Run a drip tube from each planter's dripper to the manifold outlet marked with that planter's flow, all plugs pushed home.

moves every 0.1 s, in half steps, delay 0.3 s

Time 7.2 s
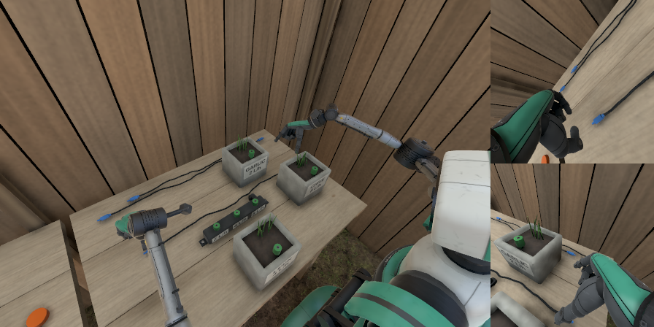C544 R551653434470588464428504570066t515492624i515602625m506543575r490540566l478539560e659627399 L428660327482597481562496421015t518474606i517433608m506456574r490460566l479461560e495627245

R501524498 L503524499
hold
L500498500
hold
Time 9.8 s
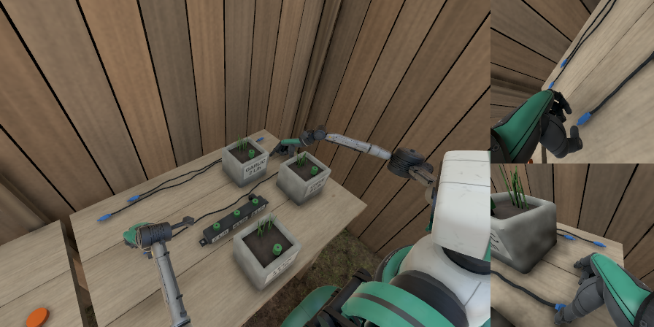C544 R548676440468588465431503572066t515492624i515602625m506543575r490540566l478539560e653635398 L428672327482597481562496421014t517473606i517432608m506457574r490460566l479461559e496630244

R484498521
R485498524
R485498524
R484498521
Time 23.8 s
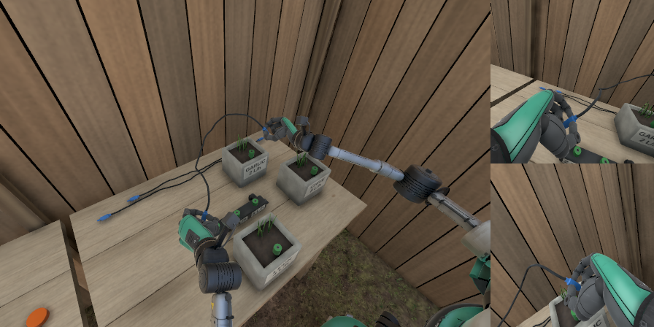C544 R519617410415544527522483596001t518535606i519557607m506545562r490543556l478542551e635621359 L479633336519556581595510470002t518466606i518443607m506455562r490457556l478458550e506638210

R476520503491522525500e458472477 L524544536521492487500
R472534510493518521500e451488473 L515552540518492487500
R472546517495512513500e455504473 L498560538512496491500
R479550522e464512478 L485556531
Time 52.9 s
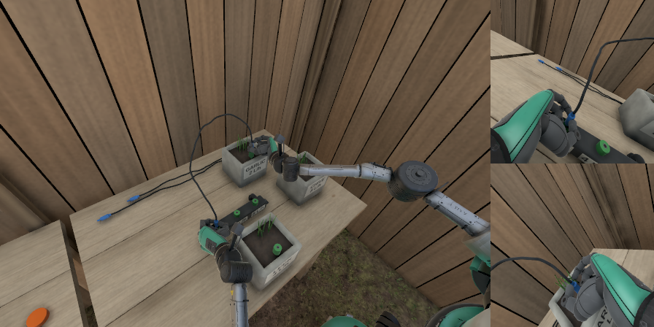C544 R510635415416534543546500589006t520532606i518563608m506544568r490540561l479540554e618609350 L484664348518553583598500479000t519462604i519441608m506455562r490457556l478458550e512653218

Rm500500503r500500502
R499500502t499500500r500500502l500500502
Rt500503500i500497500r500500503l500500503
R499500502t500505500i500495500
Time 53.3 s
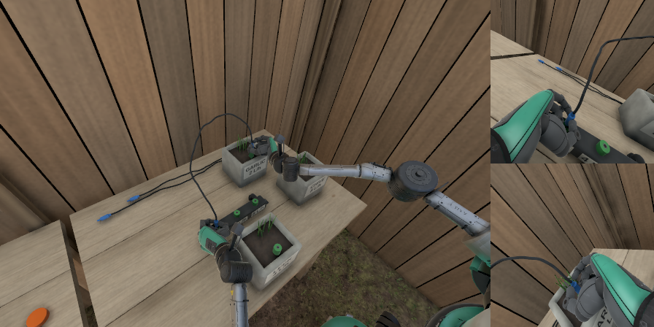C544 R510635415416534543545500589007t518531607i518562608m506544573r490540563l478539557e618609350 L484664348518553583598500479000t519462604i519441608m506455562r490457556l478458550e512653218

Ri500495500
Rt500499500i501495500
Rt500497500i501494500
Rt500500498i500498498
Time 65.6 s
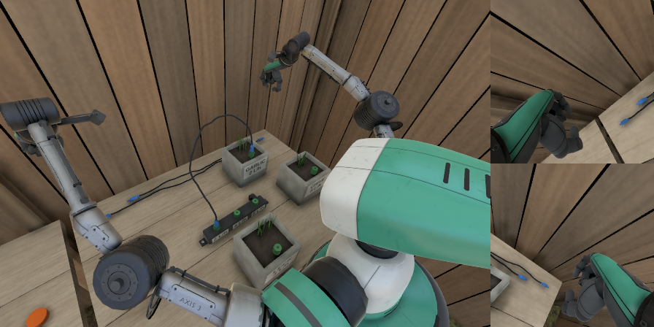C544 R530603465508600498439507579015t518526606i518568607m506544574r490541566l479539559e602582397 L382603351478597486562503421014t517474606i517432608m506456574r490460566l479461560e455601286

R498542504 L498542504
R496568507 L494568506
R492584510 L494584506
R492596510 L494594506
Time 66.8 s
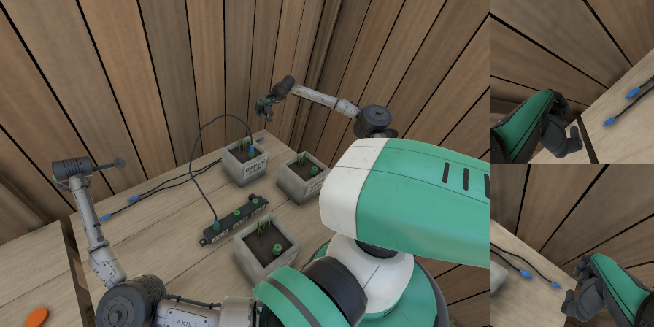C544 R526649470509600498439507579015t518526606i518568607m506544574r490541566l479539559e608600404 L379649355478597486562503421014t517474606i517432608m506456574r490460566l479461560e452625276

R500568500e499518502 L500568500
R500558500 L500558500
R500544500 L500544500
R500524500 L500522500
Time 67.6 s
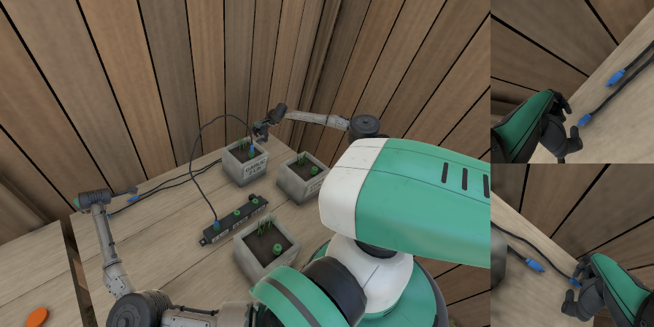C544 R526672470509600498438507579015t518526606i518568607m506544574r490541566l479539559e606608405 L379672356478597487562504421014t517474606i517432608m506456574r490460566l479461560e453633274

L508516507496500498500
L515528510495500497500
L513532509
L509530505498500499500
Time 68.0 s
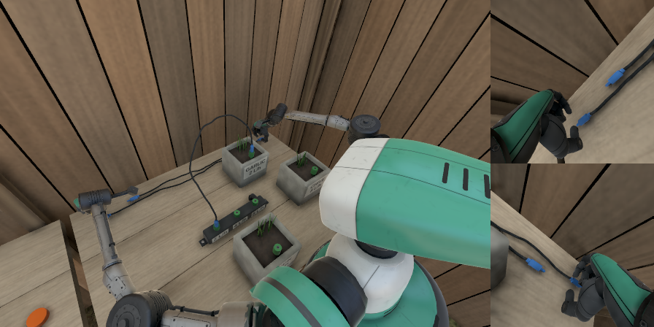C544 R526672470509600498438507579015t518526606i518568607m506544574r490541566l479539559e606608405 L380673356478597486562502421014t517474606i517432608m506456574r490460566l479461560e453634274

L504526502498500499500
L501524498
L501514498
Li500500501
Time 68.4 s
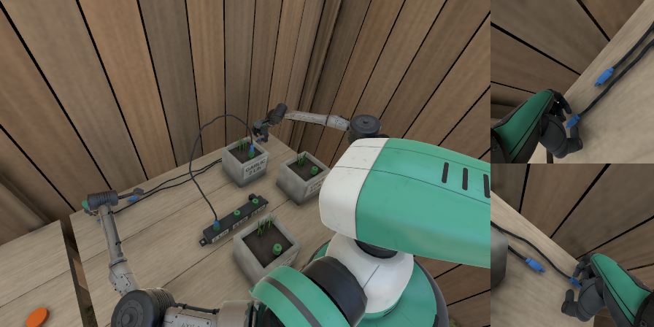C544 R526672470509600498438507579015t518526606i518568607m506544574r490541566l479539559e606608405 L382679357479597484562500421014t517474606i517432608m506456574r490460566l479461560e454636276

hold
hold
L501508498t500500501i500500502
L501504498t500498501i500502502
Lt500495500i500504501
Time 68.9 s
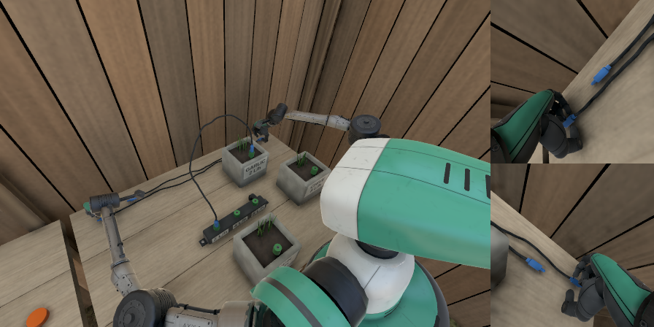C544 R526672470509600498438507579015t518526606i518568607m506544574r490541566l479539559e606608405 L382680357479597485562501421014t517473606i517432607m506456574r490460566l479461560e454636276

Li501505501
L501506498i501505501
Li500504500
Lt500499500i500504500
Lt500498500i500504500
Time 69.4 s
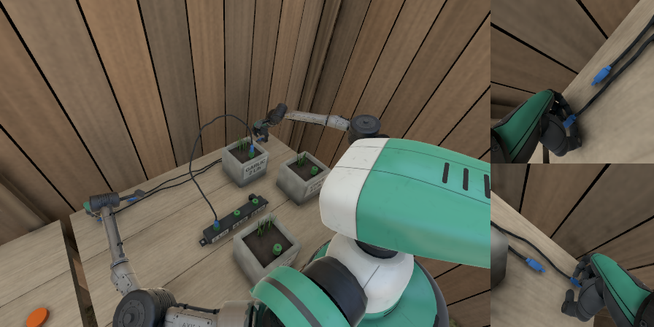C544 R526672470509600498439507579015t518526606i518568607m506544574r490541566l479539559e606608405 L382680357479597485562501421008t517469606i518436607m506456574r490460566l479461560e454636276

Lt500497500i500504501
Lt500497500i500504501
Lt501498498i500502499l500500499
Lt502490494i502510494m500500497r500500498l500500498
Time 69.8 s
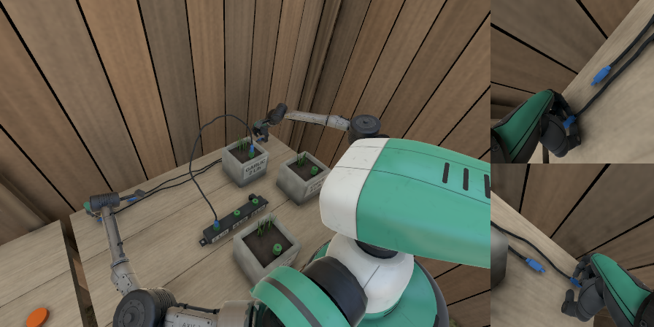C544 R526672470509600498438507579015t518526606i518568607m506544574r490541566l479539559e606608405 L382680358479597484562501421004t517467606i518440607m506456574r490460566l479461560e454636276

Lt503482489i504516489r500500497l500500497
Lt503481489i504517489m500500497r500500497
Lt502481490i504518489m500500497r500500497l501499497
Lm500500497r500500497
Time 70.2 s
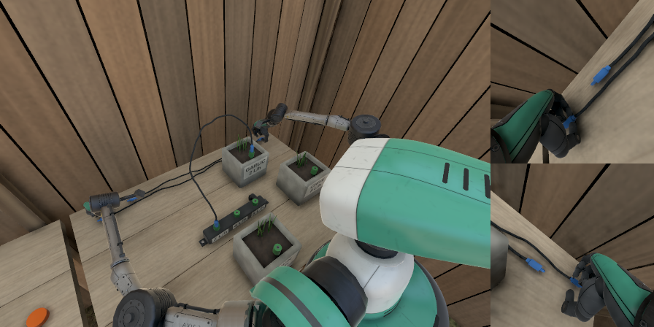C544 R526672470509600498439507579015t518526606i518568607m506544574r490541566l479539559e606608405 L382680357479597484562500421001t518465605i518441606m506456573r490460565l479461558e454636276

Lt502483491i504519489m500500497r500500497l501499498
Lm500500497r500500497l500500498
L501502498
L504496502m500500497r499499497l500500498
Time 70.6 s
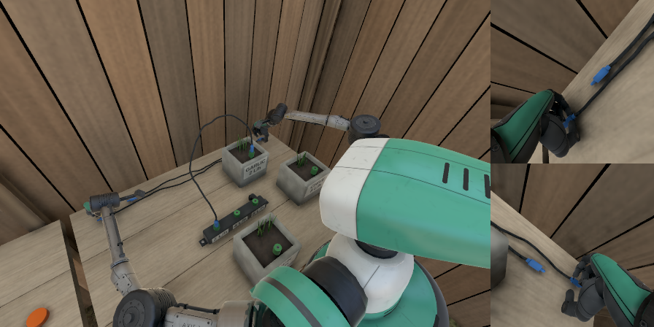C544 R526672470509600498438507579015t518526606i518568607m506544574r490541566l479539559e606608405 L382680357479597484562500421000t518463604i518441606m507456569r490460561l479460555e454636276

L509490505
L517488511t502484491i504517489m500500497l500499498
L525492514t502488494i503514492r500499498
L534496521t501493497i502510495m500499498
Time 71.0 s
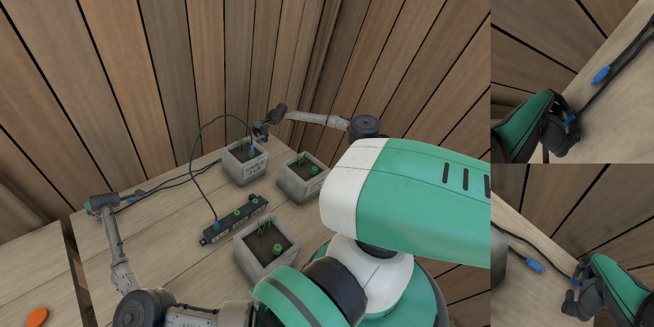C544 R526672470509600498438507579015t518526606i518568607m506544574r490541566l479539559e606608405 L383679358480597484562500421000t518464605i518442607m507456565r490459557l479460552e454636276

L539498524t501494497i502509495r500499499l500499499e500498500
L541500525r500498500
L539498524t501491496i502510494
L537500520t500492496i501509495
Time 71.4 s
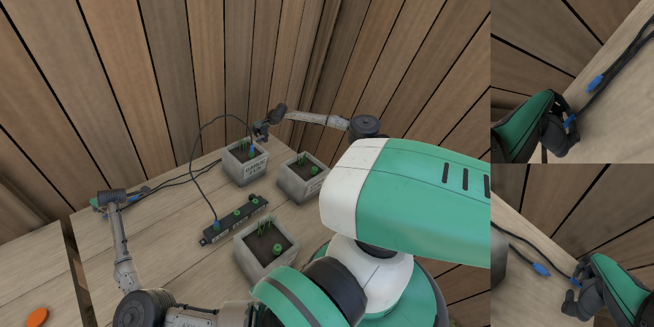C544 R526672470509600498439507579015t518526606i518568607m506544574r490541566l479539559e606608405 L389678362479597484562500421001t518465605i519442607m507455562r490458556l478459551e454636276

L532500517
L519500511t501492497
hold
hold
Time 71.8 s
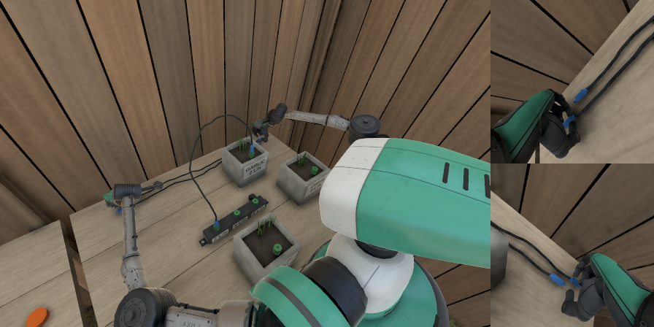C544 R526672470509600498439507579015t518526606i518568607m506544574r490541566l479539559e606608405 L397678367479596484562500421002t517465605i518442607m507455562r490457556l478458550e454637276

hold
R491516491498502499500 L500498500
R483532481496502498500
R483536481496502498500
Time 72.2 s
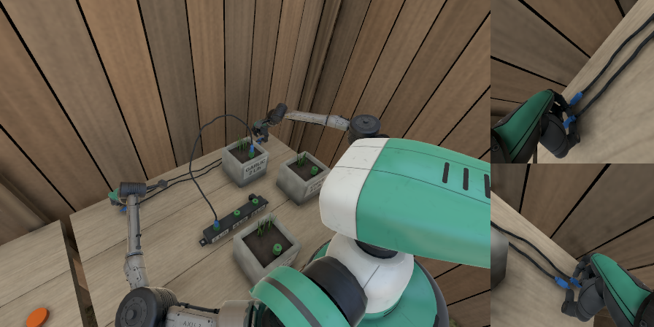C544 R526672470509600498438507579015t518526606i518568607m506544574r490541566l479539559e606608405 L398678367479597484562500421002t517465606i518442607m507455562r490457556l478458550e455637277

R489530487
R495528493498500499500
R499524497
R501518498
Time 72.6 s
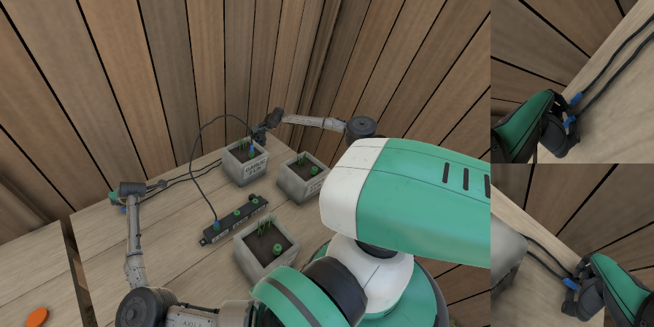C544 R523679467510599495440510579015t518526606i518568607m506544574r490541566l479539559e603610405 L398678367480597484562500421002t517465606i518442607m507455562r490457556l478458550e455637277

Ri500501502
Ri499501503
hold
Ri499502504
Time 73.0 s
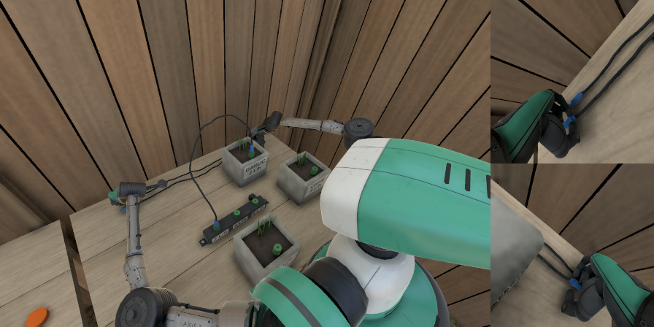C544 R522680467509600496440509579014t518526606i518567605m506544574r490541566l479539559e603611405 L398678367479597484562500421002t517465606i518442607m507455562r490457556l478458550e455637277

R502510496
R502506496t500503500i500500503
Rt500505500i500496501
R501508498
Rt500503500i501495500
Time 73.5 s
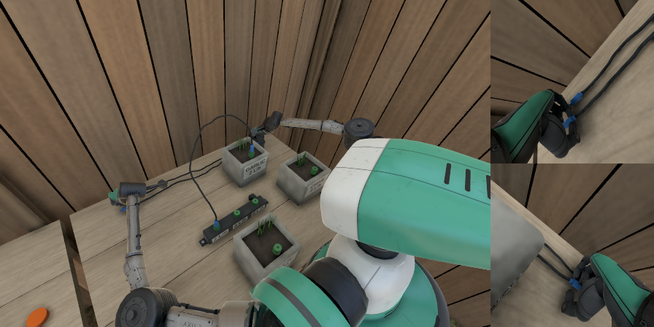C544 R522680467509600496440509579014t518526606i517567607m506544574r490541566l479539559e603611405 L398678367479597484562500421002t517465606i518442607m507455562r490457556l478458550e455637277

Rt500502500i500501500
Rt500502500
Rt500502500
Rt500503500
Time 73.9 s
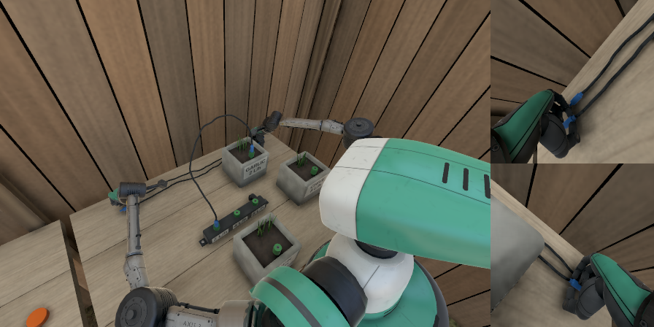C544 R522680467510599495440509579007t518531606i518563608m506544574r490541566l479539559e603611405 L398678367480597484562500421002t517465606i518442607m507455562r490457556l478458550e455637277

hold
Rt500502500
Rt500502500
hold
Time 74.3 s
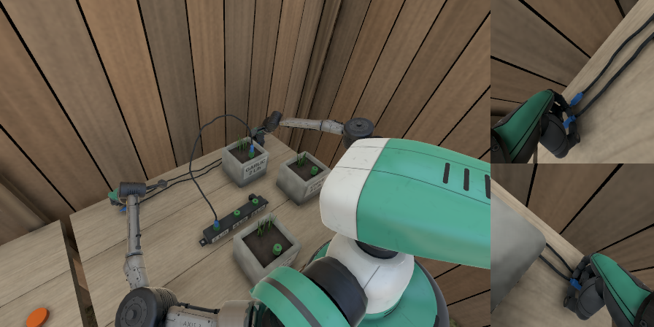C544 R522680467510599495440510579004t518535606i518565607m506544574r490541566l479539559e603611405 L398678367479597484562500421002t517465606i518442607m507455562r490457556l478458550e455637277

hold
Rt500501500
Rt500497500
Rt501502497i501495498m500500498r500500499l500500499
Rt500499500i500499501m499500500r500499500l500500501
Rt499502501i500496501l500500501
Rm500500501
R503504499i500496501
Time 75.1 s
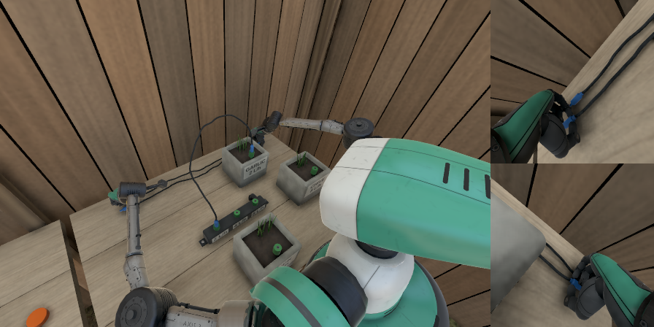C544 R522680467510599495440510579002t518536605i518563606m506544573r490540566l479539559e602611405 L398678367480597484562500421002t517465606i518442607m507455562r490457556l478458550e455637277

Rt500499499i500498499
Rt502508494i502490495m500500498r500501498l500500498
Rt503516489i504483490m500500497r500500497
Rt503520487i504480488m500500497r500500497l501500497
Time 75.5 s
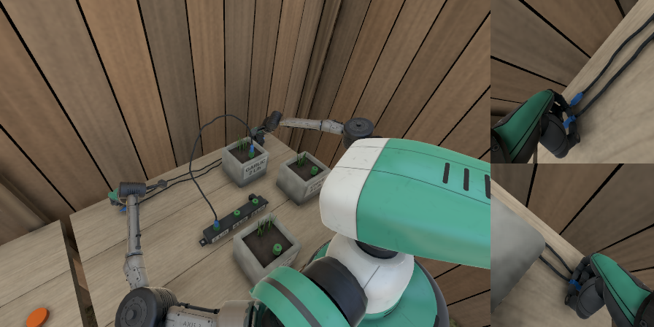C544 R522680467510599495440510579001t517537607i518562608m506543574r490540566l479539560e602611405 L398678367480597484562500421002t517465606i518442607m507455562r490457556l478458550e455637277

Rm500500497r500500497
Rm500500497r500500497l501501498
Rm500500497r500500497l501501498
Rm500500497r500500497l500500498
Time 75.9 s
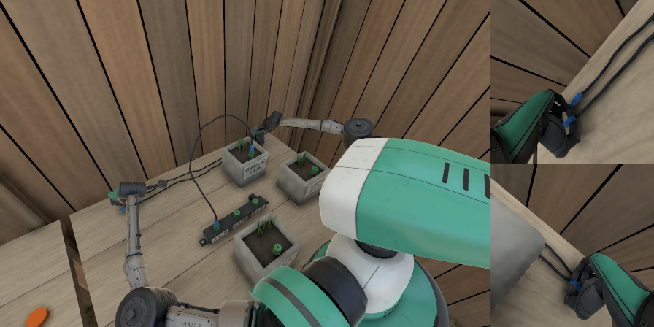C544 R522680467510599495440510579000t519539604i518560607m506544571r490540563l479539557e603611405 L398678367480597484562500421002t517465606i518442607m507455562r490457556l478458550e455637277

Rm500500497l500500498
R501502498m500500497r500501497l500500498 L500498500
R501492498 L500490500
R501482498500500500500i504480488m500501498l500501498 L500480500
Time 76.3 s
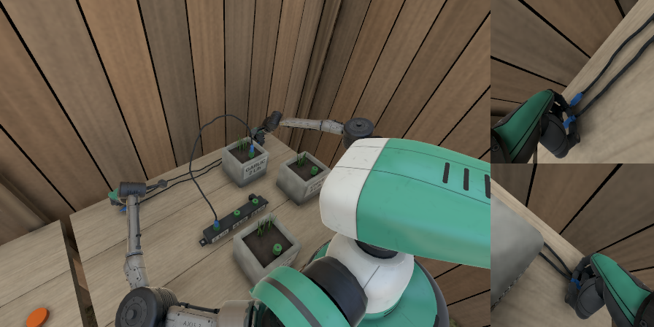C544 R523680467510599495440510579000t519540604i519560607m506544566r490540559l479540554e603611405 L398678367480597484562500421002t517465606i518442607m507455562r490457556l478458550e455637277

R502472501 L500474500
R502468501t502518488m500501498r500501499 L500470500
R500464500 L500464500
R500456500 L502456501
